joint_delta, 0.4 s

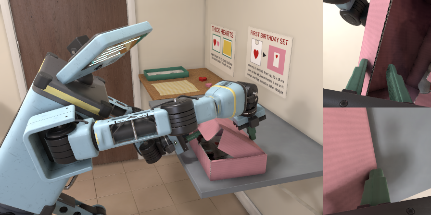R joints 135 12 -105 45 104 -70 -59, 748 -132 104, 29 13 -95, 96 -1 30, 0. L joints 91 5 -90 100 -56 -90 -2, 552 -72 144, 92 -6 39, 39 -3 -92, 33. Torso joints 293. Base. Camera 169 -1101 672, 21 90 -37, 97 -24 -4

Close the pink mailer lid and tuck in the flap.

R496497500495502499497500 L496499556552647492424503 B500500500
